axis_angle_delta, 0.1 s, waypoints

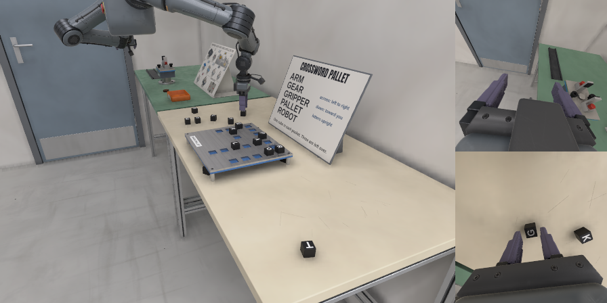R 459 -143 887, -1 0 -100, -57 -82 1, 38. L 0 636 1108, 0 91 -42, 100 0 -1, 94. Base. Camera -100 -1391 1324, 32 84 -45, 93 -36 -2

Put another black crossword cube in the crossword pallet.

right position: 0.0 0.0 -0.5; rotation: 0.15 -0.24 0.96 0.5
left position: 0.0 0.0 0.1; rotation: -0.96 -0.29 -0.04 0.3
base: 0.1 0.0 0.0
